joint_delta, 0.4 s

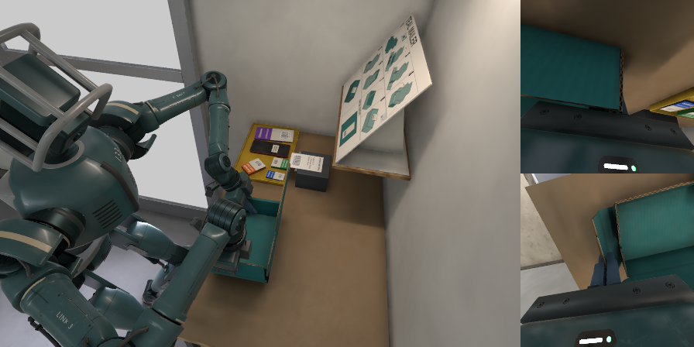R joints 89 31 -76 101 -88 104 -106, 444 -104 924, 0 1 -100, 6 100 1, 2. L joints 99 48 -113 128 -126 68 -93, 447 158 820, 50 -4 -86, 6 100 -1, 10. Torso joints 281. Base. Camera 565 -461 1637, -10 69 -72, 99 15 0

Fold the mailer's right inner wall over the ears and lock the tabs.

R594389388416544506528498 L481494486503454500524499
